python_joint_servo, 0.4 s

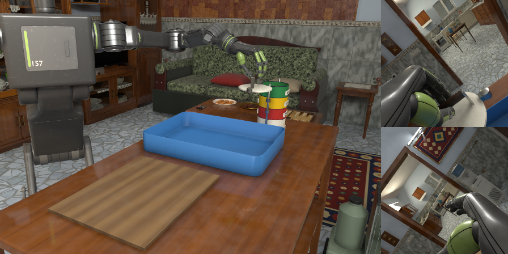R joints 19 16 17 125 76 -62 63, 466 -174 386, 19 97 14, 98 -20 7, 96, tips 15 -12 123, 21 106 124, 4 106 125, -13 107 122, -28 104 102. L joints 104 114 -94 111 54 -45 39, 380 632 271, 38 21 -90, -78 -46 -43, 11, tips 15 -32 125, 21 -59 126, 4 -58 125, -13 -55 121, -27 -54 109. Torso joints 425. Base. Camera 1311 -52 459, -86 41 -32, 42 91 2
right.servo_j([0.326, 0.282, 0.304, 2.183, 1.318, -1.076, 1.107])
right.gripper.move(0.096)
right.move_thumb(0.015, -0.012, 0.123)
right.move_index(0.021, 0.106, 0.124)
right.move_middle(0.004, 0.106, 0.125)
right.move_ring(-0.013, 0.107, 0.122)
right.move_little(-0.028, 0.104, 0.102)
left.servo_j([1.811, 1.996, -1.646, 1.931, 0.940, -0.789, 0.682])
left.gripper.move(0.011)
left.move_thumb(0.015, -0.032, 0.125)
left.move_index(0.021, -0.059, 0.126)
left.move_middle(0.004, -0.058, 0.125)
left.move_ring(-0.013, -0.055, 0.121)
left.move_little(-0.027, -0.054, 0.109)
torso.move(0.425)
base.move(0.000, 0.000, 0.000)

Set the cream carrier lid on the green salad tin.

left.servo_j([1.792, 2.092, -1.555, 1.701, 1.290, -0.718, 0.225])
left.gripper.move(0.000)
left.move_thumb(0.015, -0.050, 0.119)
left.move_index(0.020, -0.050, 0.122)
left.move_middle(0.004, -0.054, 0.124)
left.move_ring(-0.012, -0.053, 0.121)
left.move_little(-0.028, -0.055, 0.109)
